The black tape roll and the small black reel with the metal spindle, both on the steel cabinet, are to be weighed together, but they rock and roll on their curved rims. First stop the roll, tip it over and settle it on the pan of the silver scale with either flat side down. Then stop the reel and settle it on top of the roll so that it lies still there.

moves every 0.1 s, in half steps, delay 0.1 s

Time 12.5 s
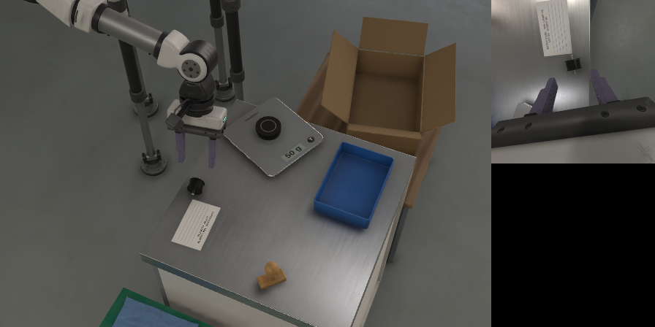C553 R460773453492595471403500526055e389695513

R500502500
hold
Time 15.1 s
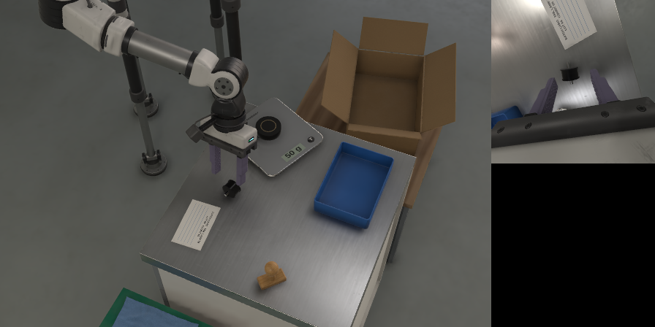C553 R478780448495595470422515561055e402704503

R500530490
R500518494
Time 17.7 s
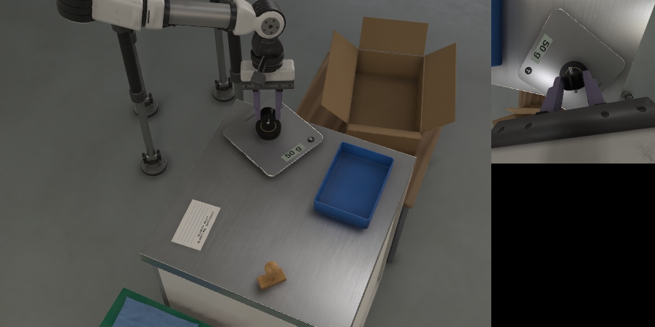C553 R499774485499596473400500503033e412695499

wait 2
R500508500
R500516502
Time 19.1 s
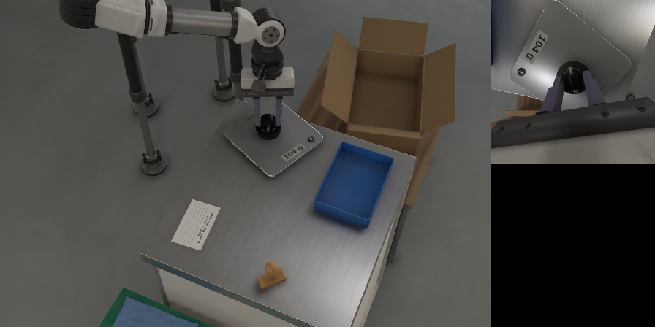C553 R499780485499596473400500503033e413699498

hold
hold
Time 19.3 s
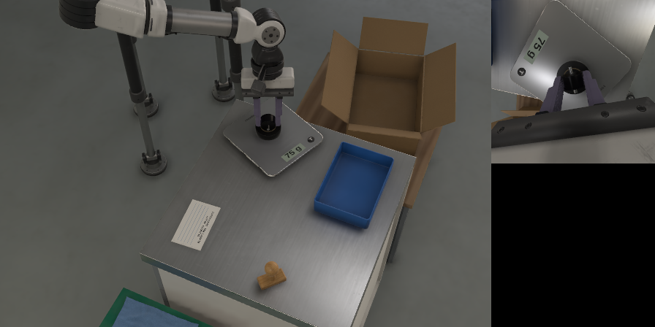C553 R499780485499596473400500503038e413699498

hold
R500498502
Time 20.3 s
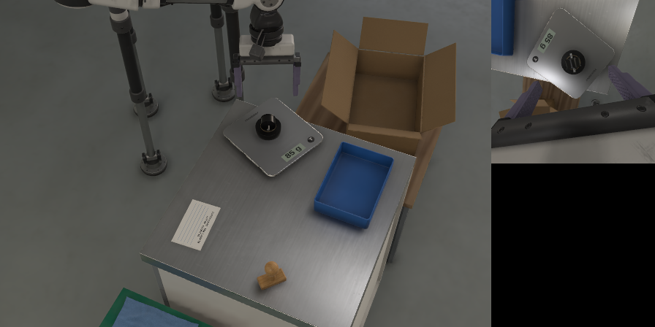C553 R499757491499596473400500503110e411686502

R502480506
hold
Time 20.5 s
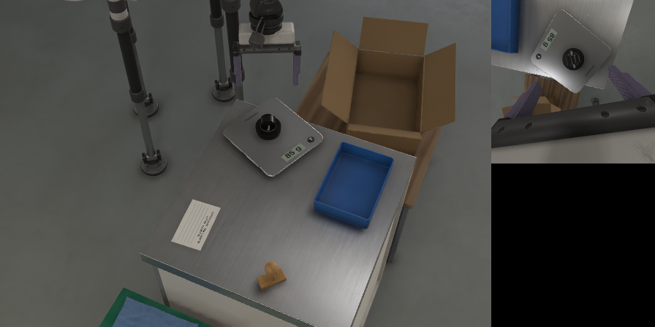C553 R499754492499596473400500503110e411685503

hold
R500500500
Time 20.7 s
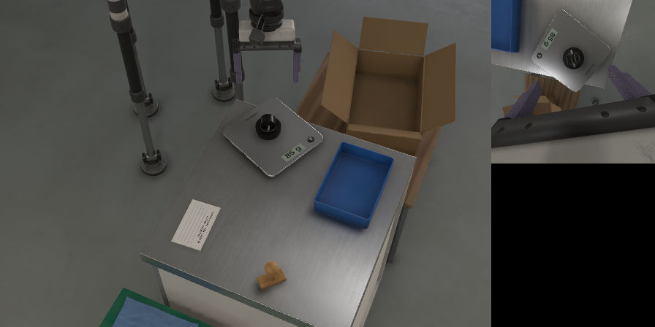C553 R499753492499596473400500503110e411685503

hold
hold
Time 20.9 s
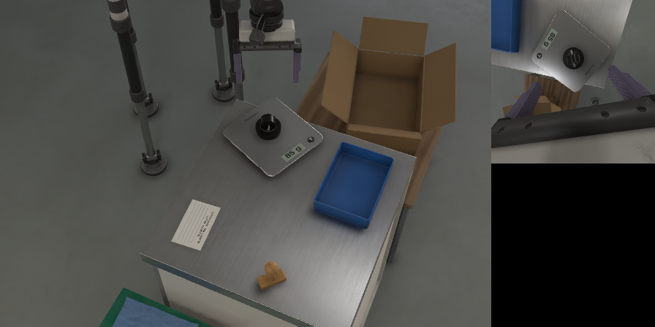C553 R499753493499596473400500503110e411685503

hold
hold
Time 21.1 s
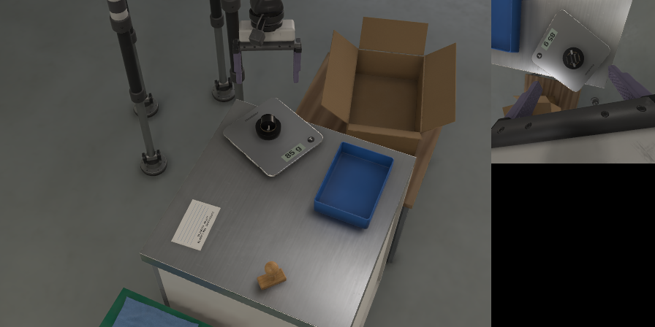C553 R499753493499596473400500503110e411685503

hold
hold
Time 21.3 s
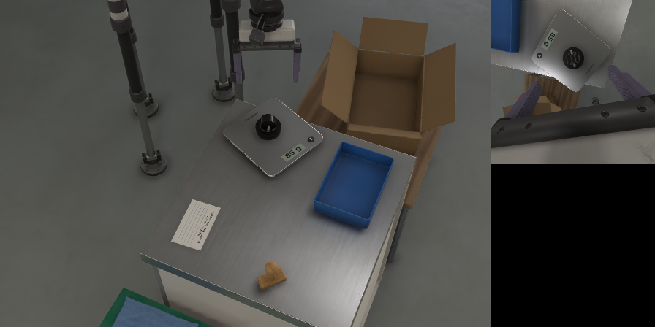C553 R499753493499596473400500503110e411685503

done
